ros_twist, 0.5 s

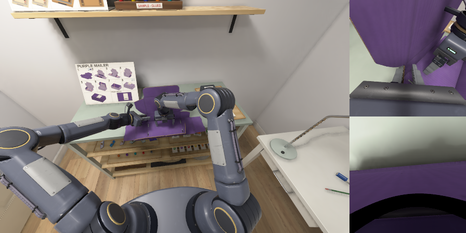R 556 -6 856, 10 0 -99, 1 -100 0, 99. L 593 109 898, 53 -66 -53, -77 -64 4, 21. Base. Camera 50 -9 1471, 67 -9 -73, -12 -99 0

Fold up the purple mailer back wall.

right_twist: {linear: {x: 0.000, y: 0.000, z: 0.000}, angular: {x: 0.00, y: 0.00, z: 0.00}}
right_gripper: {position: 0.059}
left_twist: {linear: {x: 0.004, y: 0.025, z: -0.005}, angular: {x: 0.01, y: -0.05, z: 0.00}}
left_gripper: {position: 0.001}
cmd_vel: {linear: {x: 0.000, y: 0.000}, angular: {z: 0.000}}
